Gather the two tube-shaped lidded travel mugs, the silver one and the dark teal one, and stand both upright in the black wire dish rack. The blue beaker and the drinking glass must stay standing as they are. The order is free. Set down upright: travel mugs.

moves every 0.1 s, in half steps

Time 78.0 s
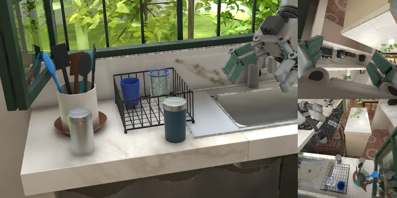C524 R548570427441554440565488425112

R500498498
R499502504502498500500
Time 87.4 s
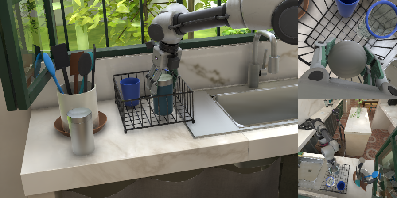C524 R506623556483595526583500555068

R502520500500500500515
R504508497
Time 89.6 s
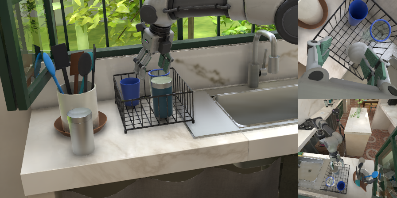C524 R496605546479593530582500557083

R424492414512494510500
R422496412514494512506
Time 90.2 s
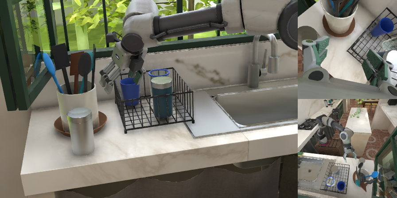C524 R472605519468585541578500562092

R424502412514494512500
R424504414512494512500
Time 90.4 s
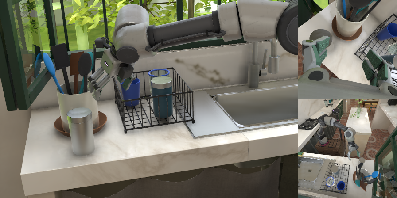C524 R464605511464582544577500564092

R429508419510494508500
R439510429505496507500
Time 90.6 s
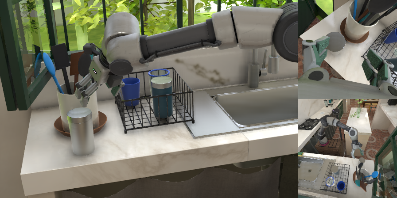C524 R457607503461580546576499565092

R457512449503498504500
R476512470
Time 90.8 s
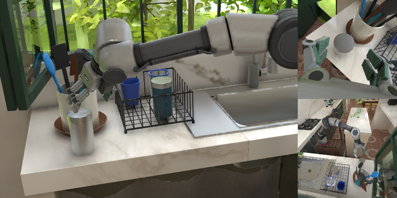C524 R453608498460579547576500565092

R492508487
hold
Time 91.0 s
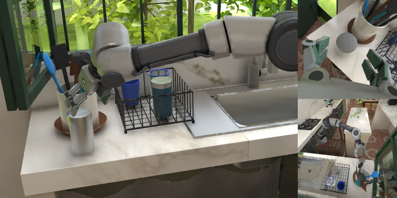C524 R452609497460579546576500565092

hold
hold
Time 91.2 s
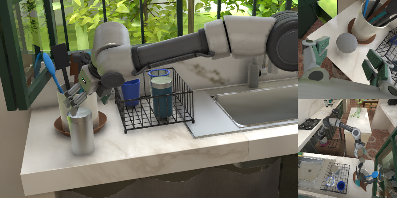C524 R452609497460579546575500566092

hold
hold
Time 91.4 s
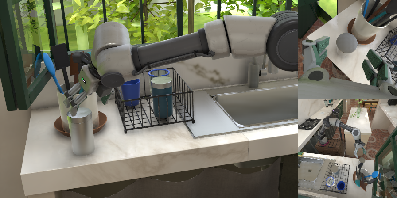C524 R452609497460579546575500566092

R504496499
hold
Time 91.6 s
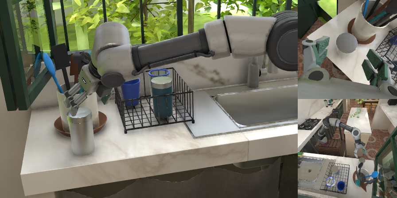C524 R452609497460579546575500566092

R504496499
hold
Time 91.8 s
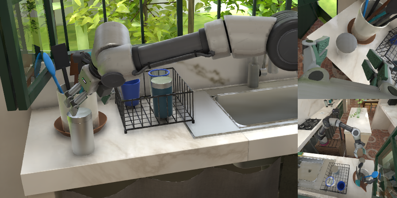C524 R452609497460579546576500566092

hold
R498506502
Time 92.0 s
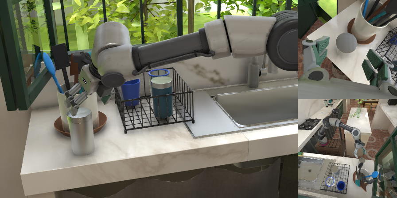C524 R452609497460579546576500566092

R491518508
R481540519
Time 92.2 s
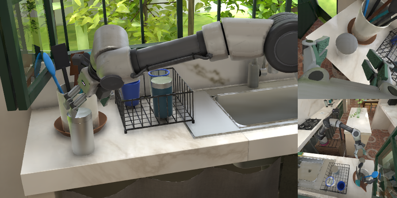C524 R451612499460579546576500566092

R473556529
R469564534
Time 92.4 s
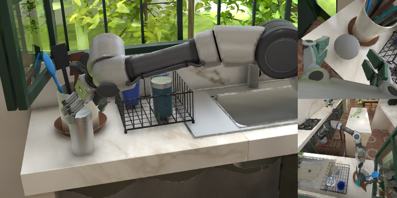C524 R448619502460579546576500565092

R471558531
R478542526
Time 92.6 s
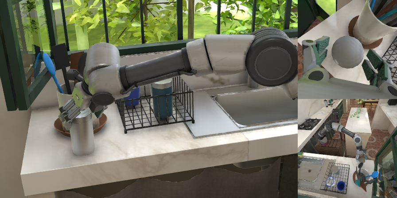C524 R445625505460579546576500565092

R487526518
R495510507
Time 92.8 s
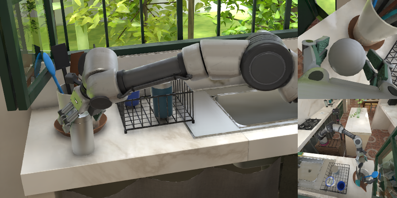C524 R443627507460579546576500565092

hold
hold
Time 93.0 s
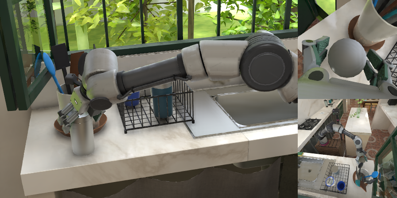C524 R443628507460579546576500565092

R504494497500500502462
hold
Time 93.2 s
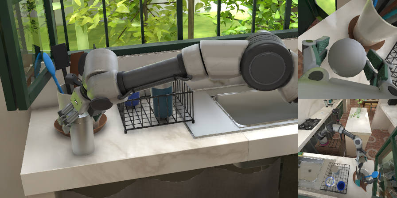C524 R443628507460579546576500565092

hold
R502496498
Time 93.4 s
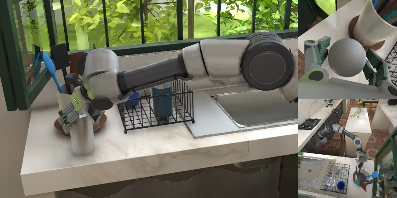C524 R443628507459579546576500566079

hold
hold
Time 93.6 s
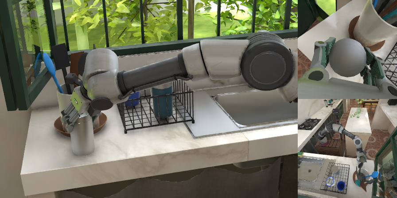C524 R443627507459579546576501566068

hold
hold
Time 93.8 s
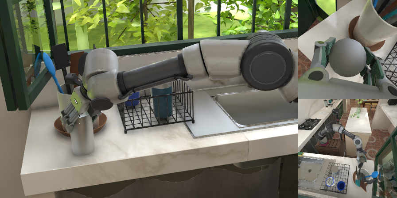C524 R443627507459579546576500566068

R504484499
R504468499
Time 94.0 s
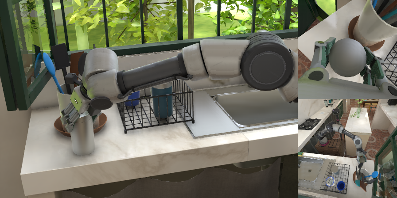C524 R443626507460579546576500565068

R506434499
R508410501
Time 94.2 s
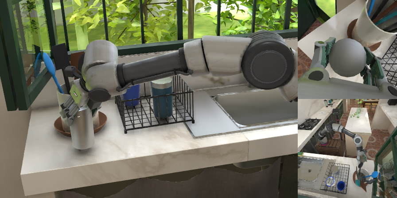C524 R443620507459579546576500566068

R515388507
R525386516
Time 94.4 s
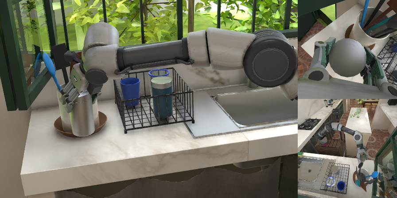C524 R445609508459579546575500566068

R543392527502498500500
R557406539500496500500
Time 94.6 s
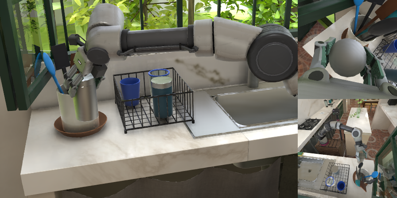C524 R449599511459579546575500566068

R576434554500492500500
R586460564500488500500
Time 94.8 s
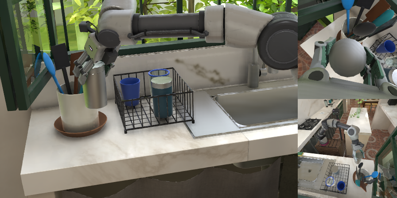C524 R457593518458579545573500569068

R590482574500486500500
R587490580500486498500
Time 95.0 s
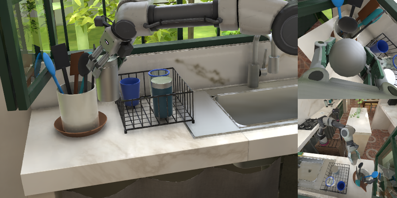C524 R465592525455579542569500573068

R576496588500486498500
R567496594500486500500
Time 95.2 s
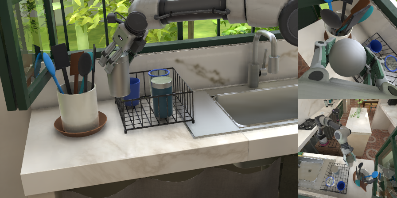C524 R473592535453579540565500576068

R558496600500486500500
R552496603500486500500
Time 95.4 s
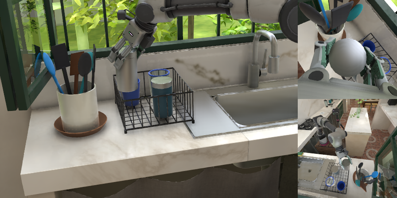C524 R478592545451579537561500579068

R546500600500488500500
R538506589502490500500
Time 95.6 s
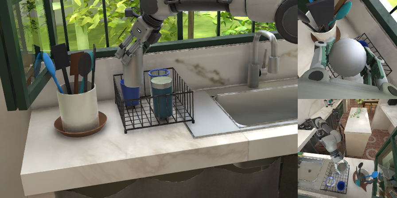C524 R482593555449579535558501582068

R527508560
R516512534
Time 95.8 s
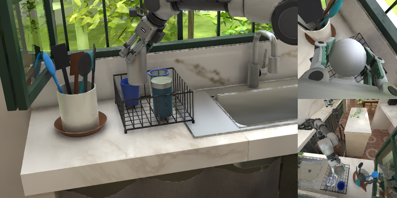C524 R484594561449579535556500583068

R508506511500500500500
hold
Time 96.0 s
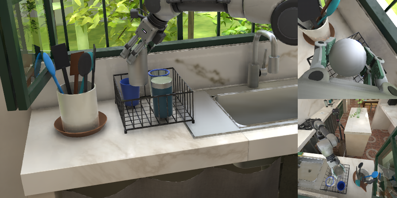C524 R485596562449579534556500583068

R504496497
hold
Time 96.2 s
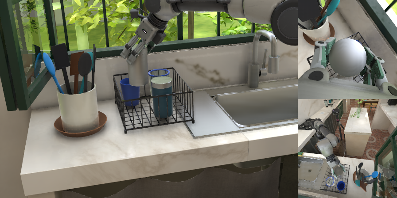C524 R485596562449579534556500583068

hold
hold
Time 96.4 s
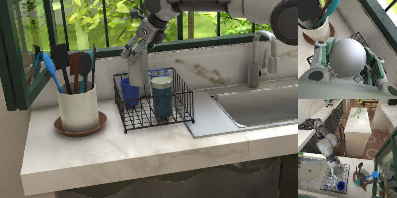C524 R485596562449579534556500583068

hold
R501494496
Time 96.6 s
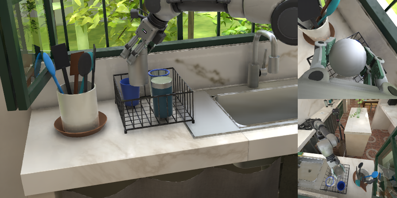C524 R485596562449579534556500583068

hold
hold
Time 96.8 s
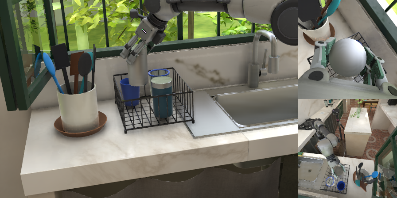C524 R484595562449579534556500583068

hold
R504508497
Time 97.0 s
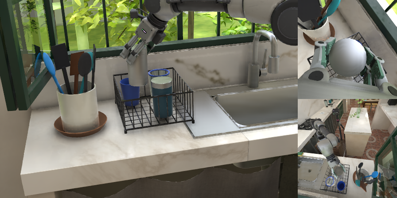C524 R484596562449579534556500583068

R504522497
R502548498
